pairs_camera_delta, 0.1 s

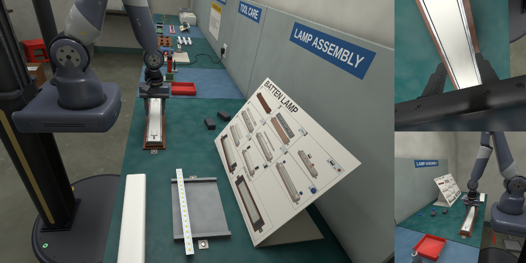R -172 -80 922, -8 82 57, -99 1 -15, 52. Base. Camera 527, 9 -82 -57

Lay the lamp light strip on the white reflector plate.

position x=+9 y=-8 z=-32 rotation rx=-0.1 ry=+0.1 rz=+0.0 | base forward=+0 left=+0 turn_left=+0.0
